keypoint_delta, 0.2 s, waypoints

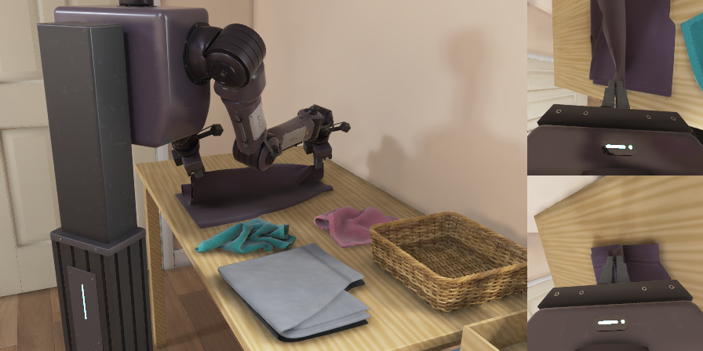R 180 543 1696, 7 85 52, 33 48 -82, 5. L -178 487 1436, 12 76 63, 31 58 -76, 2. Base. Camera 623, 0 33 95, 100 -1 0

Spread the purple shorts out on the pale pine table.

R502509494501499500498496508 L506516493493500503495505496 B500500500
